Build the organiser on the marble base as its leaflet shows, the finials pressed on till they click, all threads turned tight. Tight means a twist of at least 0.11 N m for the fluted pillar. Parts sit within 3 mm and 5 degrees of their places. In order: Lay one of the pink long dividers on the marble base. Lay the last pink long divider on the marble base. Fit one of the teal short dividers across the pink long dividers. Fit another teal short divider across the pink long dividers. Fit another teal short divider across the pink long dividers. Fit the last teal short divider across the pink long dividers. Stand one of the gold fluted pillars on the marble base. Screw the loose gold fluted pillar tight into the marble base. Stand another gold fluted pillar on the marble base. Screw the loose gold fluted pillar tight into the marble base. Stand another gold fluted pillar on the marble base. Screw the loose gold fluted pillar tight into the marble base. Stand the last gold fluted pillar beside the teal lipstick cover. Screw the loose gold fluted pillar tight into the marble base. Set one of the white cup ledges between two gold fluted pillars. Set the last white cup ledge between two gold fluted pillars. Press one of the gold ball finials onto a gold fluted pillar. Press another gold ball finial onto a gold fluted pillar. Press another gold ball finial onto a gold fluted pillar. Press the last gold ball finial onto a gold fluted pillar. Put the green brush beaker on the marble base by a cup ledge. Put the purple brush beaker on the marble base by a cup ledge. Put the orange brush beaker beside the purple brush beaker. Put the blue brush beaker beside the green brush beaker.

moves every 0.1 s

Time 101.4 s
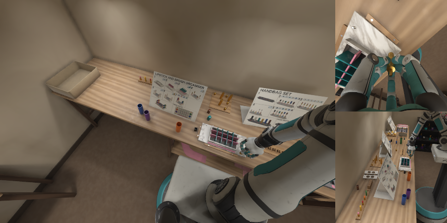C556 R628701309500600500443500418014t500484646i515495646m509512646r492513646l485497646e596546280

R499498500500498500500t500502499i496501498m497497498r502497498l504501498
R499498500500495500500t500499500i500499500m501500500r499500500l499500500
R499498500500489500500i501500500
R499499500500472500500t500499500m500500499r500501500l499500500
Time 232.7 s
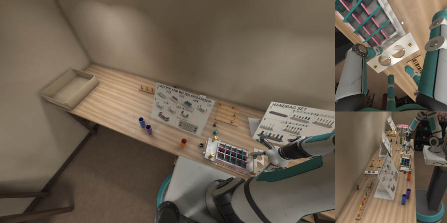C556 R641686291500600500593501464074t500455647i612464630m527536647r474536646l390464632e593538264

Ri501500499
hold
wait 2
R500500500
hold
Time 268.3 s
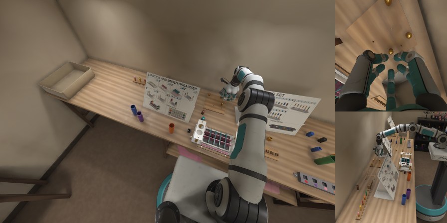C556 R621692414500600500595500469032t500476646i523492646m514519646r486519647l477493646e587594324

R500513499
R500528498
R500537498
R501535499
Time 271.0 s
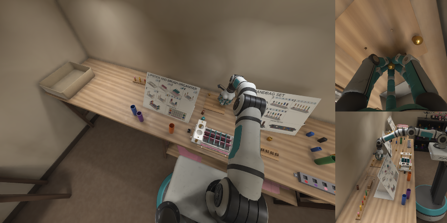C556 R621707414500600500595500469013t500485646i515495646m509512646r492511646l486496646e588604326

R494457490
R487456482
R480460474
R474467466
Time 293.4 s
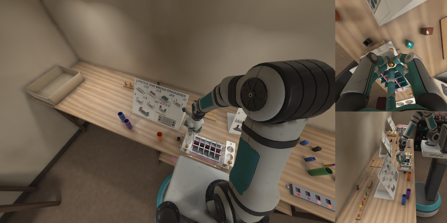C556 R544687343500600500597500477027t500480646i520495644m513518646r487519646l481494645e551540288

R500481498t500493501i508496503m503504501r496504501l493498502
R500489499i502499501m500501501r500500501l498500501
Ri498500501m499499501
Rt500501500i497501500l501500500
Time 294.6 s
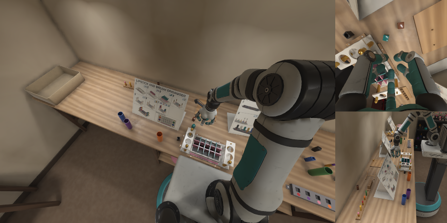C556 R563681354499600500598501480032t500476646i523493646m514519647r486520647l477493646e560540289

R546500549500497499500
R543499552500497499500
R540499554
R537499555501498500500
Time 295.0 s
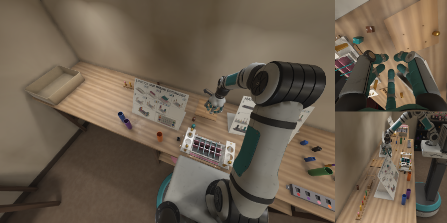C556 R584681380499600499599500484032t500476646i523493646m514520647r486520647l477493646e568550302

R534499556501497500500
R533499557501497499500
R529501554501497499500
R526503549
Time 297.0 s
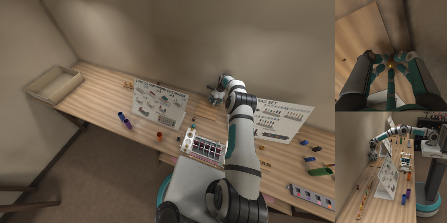C556 R603712418500600500600500491032t500476646i523493646m514520647r486520647l477493646e579604329

hold
R500498499
hold
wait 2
Rt500503500i497501500m498497500r502496500l503501500
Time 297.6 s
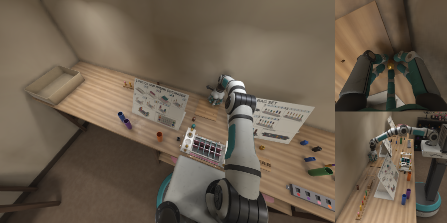C556 R603712418501600500600499491032t500476646i523493646m514520647r486520647l477493646e579605329

Rt500505500i496501500m497495500r503495500l504501500
Ri495501500r503495499l504501500
Rt500505500i495501500m496495499r504495499l505501500
Rt500505500i495502500m496495500r504496500l504501500
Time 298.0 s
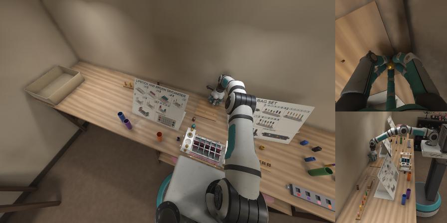C556 R603712418501600500600499491020t500481646i518494647m511515647r489515647l481494647e579605329

Rt500505500i495502500m497496500r503496500l505502500
Rt500505500i495502500m497495500r502498500l505502500
Rt500499500i495502500m500499499r500500499l501500500
Rt500503498i496501498m496495497r504495497l504501498
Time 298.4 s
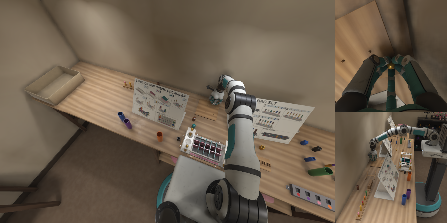C556 R603712418501600500600499491015t500484648i514496648m509512648r491514648l484495648e579605329

Rt500507496i492503494m494491494r507490494l509503494
R501493498t500508496i491503494m493491494l510503494
R501483498
R500471497i492503495
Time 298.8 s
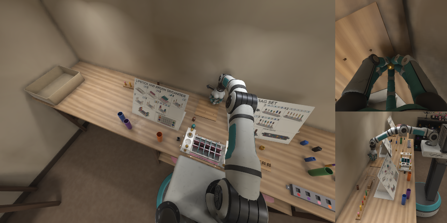C556 R603709418501600500600499491013t500485646i513496646m508511647r492512647l485495646e579602328

R498462494
R495457486
R491458474
R489462463
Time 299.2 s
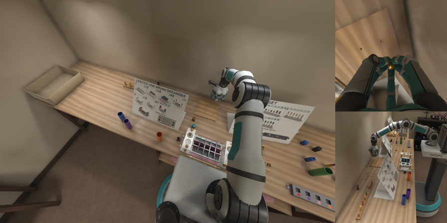C556 R601692412501600500600499491013t500485646i513496646m508511647r492512647l485495646e577583323

R489469453
R490477445
R493484439
R496490435
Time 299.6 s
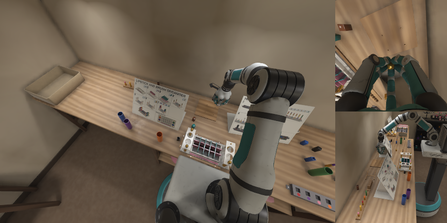C556 R597682390501600501600499491013t500485646i513496646m508511647r492512647l485495646e575559309

R499492434
R502492434
R505492434
R507492434
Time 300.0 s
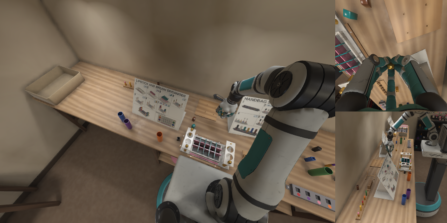C556 R597679362501600501600499491013t500485646i513496646m508511647r492512647l485495646e573544293

R509492434
R511493435
R512494436
R513497439
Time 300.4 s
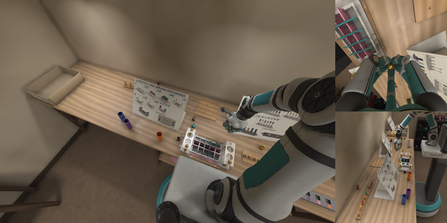C556 R602676334500600501600500491013t500485646i513496646m508511647r492512647l485495646e572535275

R511505451
R508512466
R505516482
R502515494
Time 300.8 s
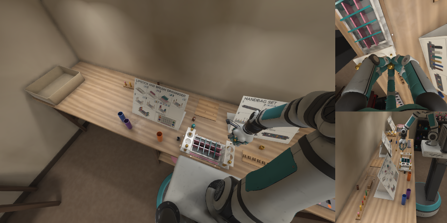C556 R605680319500600501600500491013t500485646i513496646m508511647r492512647l485495646e573534270

R501509499
hold
hold
hold
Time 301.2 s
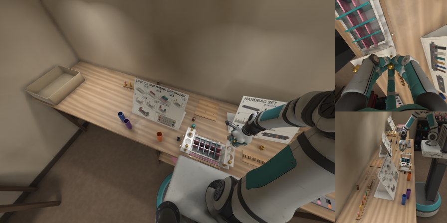C556 R605683319500600500600500491013t500485646i513496646m508511647r492512647l485495646e575535272

hold
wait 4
R501508499
R501516499500500501500
R501515500
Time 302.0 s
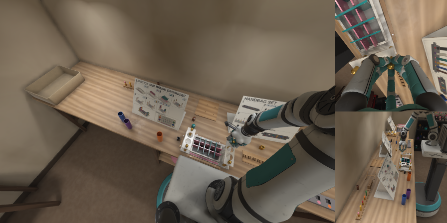C556 R605686319500600500600500491013t500485646i513496646m508511647r492512647l485495646e577536275

R501510500m493493495r505491495
R500507499
R500505499
R500503499
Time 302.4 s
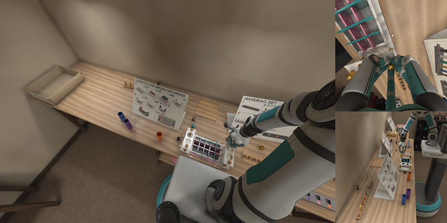C556 R605690319500600500600500491013t500485646i513496646m508511647r491512647l485495646e579538278

hold
hold
hold
R500502499t500514492i484505489m488485488r511484488l518506488
R500504499t500523485i472509479m481475477r519474477l530510477
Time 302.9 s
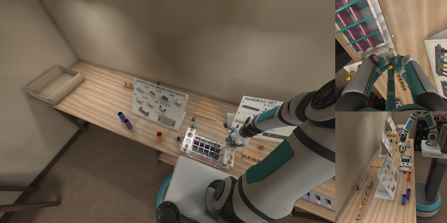C556 R605691319500600500600500491012t500486646i513496646m508511646r491512647l485495646e579538279

R500505499t500527479i466511470m477470468r522469468l536512468
R500506499t500527480i467511471m478470469l535511469
R500508499r522470469l535511470
R500509499t500525482i468510473
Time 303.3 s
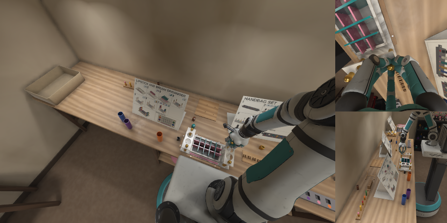C556 R606692319500600500600500491009t500488645i511497644m507510645r492511645l486496645e580539280

R500511499i467510471m479470469
R500513499
hold
hold
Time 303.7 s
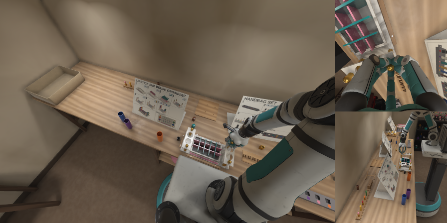C556 R606693320500600500600500491008t500488645i510496644m506509644r492510645l486496645e581539281

R499508498
R499504498
R500501498
R500497498
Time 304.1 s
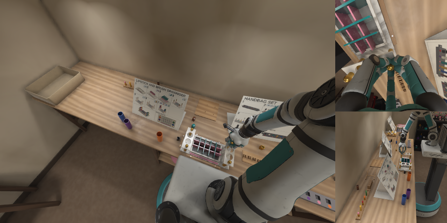C556 R606692319500600500600500491008t500487645i511496644m507509645r492510645l486496645e580539280

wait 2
Rt500520487i474509480m483477479r518477479l528509480
R500499499t500507496i490503494m494491494r507491494l510503494
Rt500499500i499500500m500499500r500499500l501500500
Ri500500499m500500499r500501500l500500499
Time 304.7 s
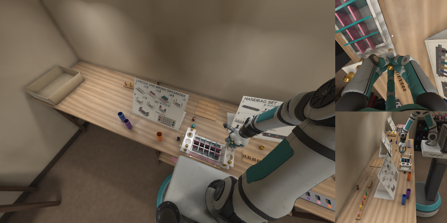C556 R606692319500600500600500491011t500485646i512495645m508510646r491511646l485495646e580539280

Rt500500499i500500499m500500499l500500499
R500499499t500500499i500500499m500500499r500500499l500500499
R500490499t500498499i502500499m501502499r499502499l498500499
R500481498t500493500i507498500m505507500r496506499l493498500
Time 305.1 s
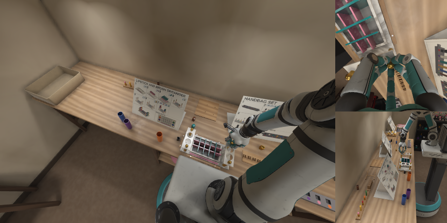C556 R605689319500600500600500491017t500482646i515495645m509512645r490513646l482494645e579538278

R500477498t500492500i509498501m506508500r495507500l492498500
R500480499t500494501i507498502m504506501r496506501l494498501
R500488500m502503501r498503501l499499501
Rt500500501
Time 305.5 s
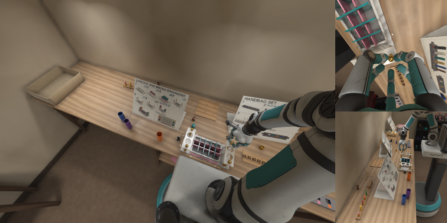C556 R606683319500600500600500491032t500475647i522493646m514519646r486519646l477492646e575535272

hold
Rm500500501
Ri501500501m500501501r500500501l499500501
Rt500491503i513496504m506508504r495508504l487496504
Rt500469506i536488507m518525506r482525506l460487506
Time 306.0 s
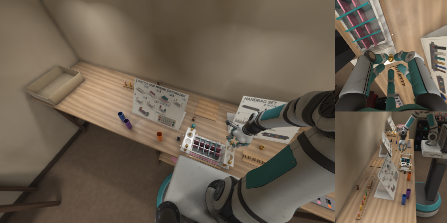C556 R606683319500600500600500491036t500474648i525492648m515521648r484521648l474491648e575535272

Rt500449503i567478496m528539503r470541503l428477493
Rt500446496i568478485m530541497r470541497l429477482
Rt500465494i553483477m523531494r478531494l454485481
Rt500484495l480494487
